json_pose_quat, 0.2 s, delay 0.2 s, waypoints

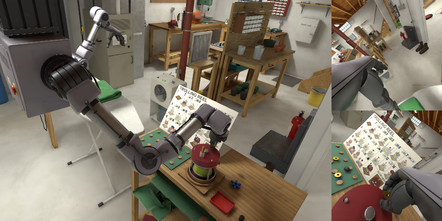R 554 -466 159, 0 -1 -100, 91 42 0, 24, tips 15 27 124, 22 67 125, 5 66 125, -11 40 65, -27 38 58. L 592 424 415, 0 0 -100, -100 0 0, 96, tips 15 12 123, 26 -105 124, 5 -106 125, -16 -106 122, -40 -102 103. Base. Camera -188 -869 805, 61 61 -51, 73 -68 7
{"right": {"position": [0.554, -0.466, 0.159], "rotation": [0.003, 0.538, 0.843, -0.004], "gripper": 0.024, "thumb": [0.015, 0.027, 0.124], "index": [0.022, 0.067, 0.125], "middle": [0.005, 0.066, 0.125], "ring": [-0.011, 0.040, 0.065], "little": [-0.027, 0.038, 0.058]}, "left": {"position": [0.592, 0.424, 0.415], "rotation": [0.000, 0.707, -0.707, 0.000], "gripper": 0.096, "thumb": [0.015, 0.012, 0.123], "index": [0.026, -0.105, 0.124], "middle": [0.005, -0.106, 0.125], "ring": [-0.016, -0.106, 0.122], "little": [-0.040, -0.102, 0.103]}, "base": [0.000, 0.000, 0.000]}

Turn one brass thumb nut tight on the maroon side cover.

{"right": {"position": [0.554, -0.468, 0.161], "rotation": [0.000, 0.152, 0.988, -0.001], "gripper": 0.022, "thumb": [0.016, 0.028, 0.124], "index": [0.022, 0.066, 0.125], "ring": [-0.011, 0.040, 0.066], "little": [-0.027, 0.038, 0.059]}, "left": {"position": [0.592, 0.425, 0.415]}}
